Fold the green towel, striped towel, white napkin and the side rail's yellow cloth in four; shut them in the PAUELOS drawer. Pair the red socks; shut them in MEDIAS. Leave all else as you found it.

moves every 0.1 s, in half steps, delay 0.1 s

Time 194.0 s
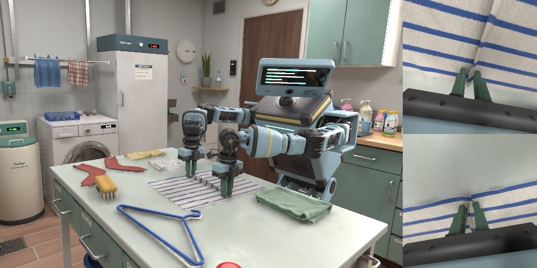C511 R491609553500600499582500557017e507548628 L526610502500600500582500557017e602558511

R498508499502500501492 L499508497500500500492
L499508497500500500495
hold
hold
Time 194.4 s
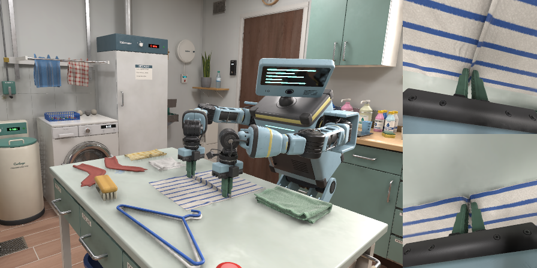C511 R491609553500600500582500557008e507548628 L526610502499600500582500557002e602558511

L498510499
hold
L499508497
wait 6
L499510497
hold
L499508497
hold
R498510499
hold
R497508501
L499510497
hold
hold
L499508497
R498510499
hold
R497508501
L498510499
hold
hold
L499508497
R498510499
hold
R497508501
hold
L498510499
hold
hold
R498510499 L499508497
hold
hold
R497508501
L498510499
hold
hold
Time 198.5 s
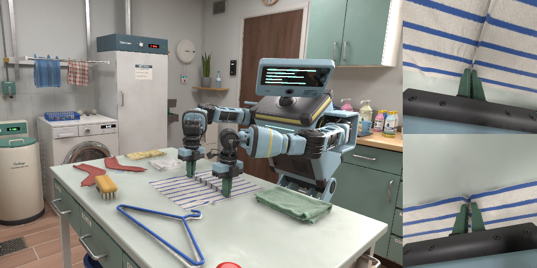C511 R491609553500600500582500557008e507548628 L526610502499600500582500557002e602558511

L499508497
R498510499
hold
hold
R497508501 L498510499
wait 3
R498506499 L499508497
R498504499 L499506497
R498502499 L499504497
L498502499
R499498502 L500500500
R499496502 L500498500
R500494500 L501494498
R500492500 L500490500
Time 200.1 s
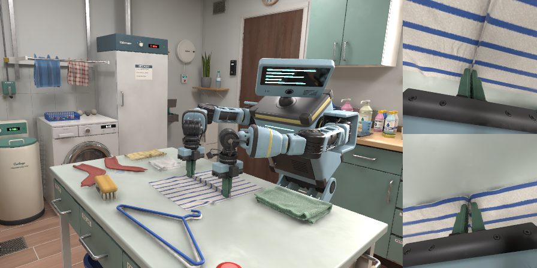C511 R490609554500600500582500557008e507547628 L526609502500600500582500557002e602558511

R500488500 L500488500
R500486500 L500488500
R500484500 L500486500
R500484500 L500484500
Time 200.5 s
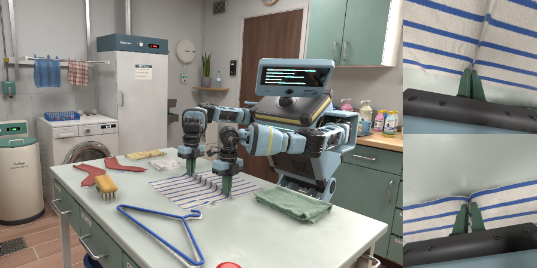C511 R491606553500600500582500557008e507546628 L526607502500600500582500557002e602557511

L500490500
hold
L500500500
hold
R500498500 L500498500
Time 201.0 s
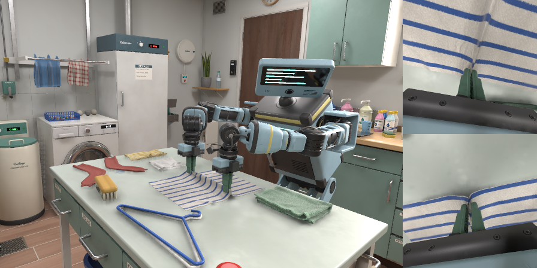C511 R491604553500600500582500557008e507545628 L526605502500600500582500557002e602556511

R500492500 L500492500
R500484500497500501500 L500484500
R498474499497500503500 L498474499497500501500
R498466499498500504500 L497466501497500503500
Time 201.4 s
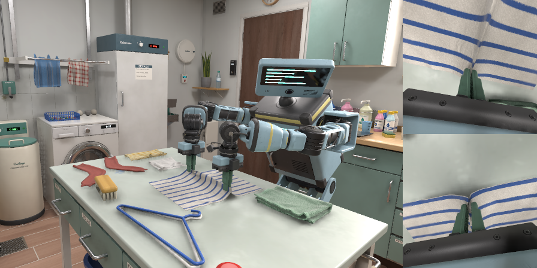C511 R491602553499600499582501557008e507545628 L526602502500600500582500557002e602555511

R498462499498500504500 L497462501496500505500
R498462499497500503500 L499462497
R498462499497500503500 L498460499498500504500
R498464499498500504500 L497462501498500504500
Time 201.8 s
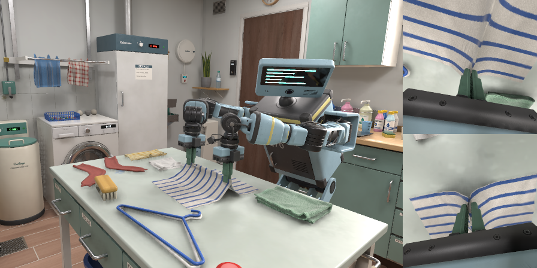C511 R490593553496600497582505557008e507540630 L525593502496600497582505557002e603550511

R498462499497500505500 L498464499497500503500
R497462497 L498462499496500505500
R496464498496500505500 L498462499497498505500
R496464498495500506500 L497462497497498507500
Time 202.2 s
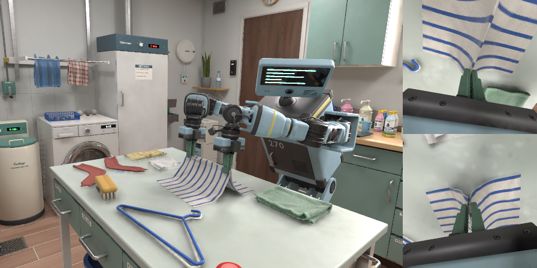C511 R489585553493600495582509557008e508535630 L525585501493600495582509557002e603547511

R495462497495500506500 L495462496495498506500
R494462495495498506500 L495462497495500506500
R494462495496498509500 L495462497494500508500e507476499
R492462494496498509500 L495462496494498508500e507474499
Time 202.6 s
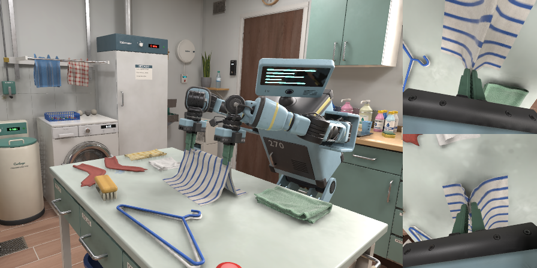C511 R488576552487599491581516557008e509532632 L524576501488599491581515557002e604542511

R493462492494498508500 L495462496494498508500
R491462491494500508500 L494462495494498508500
R490462493494500508500 L492464494494498508500
R491464491494498508500 L492464494494498508500
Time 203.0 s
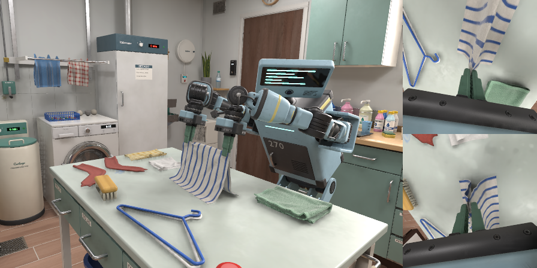C511 R486568550481597487579523557008e510528632 L523568500482597486579523558002e605538511

R487464490493496510500 L491464491493498510500
R484466488492498512500 L489464491492498512500
R481468485491498511500 L487468490492498512500
R478470481491496509500 L485472489491496511500
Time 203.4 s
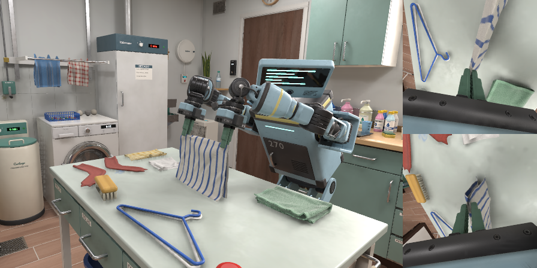C511 R483561548474595480576532557008e511525632 L520561498475595481576532557002e606535512

R474476479493494510500 L483476485491494511500
R473480477492494512500 L483480485491494509500
R476488480491496509500 L484488486494496508500
R482494487495496506500 L487494490495498506500
